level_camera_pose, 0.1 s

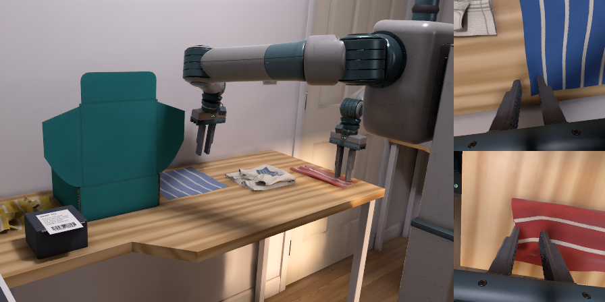R 469 517 1563, 0 100 0, -66 0 75, 34. L -64 459 1593, -11 98 13, -78 -1 -63, 27. Base. Camera 547, 2 27 96, 100 -6 0
R617629641500600500434500575034 L484615648489598513422499437027 B500500500

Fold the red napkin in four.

R617633641
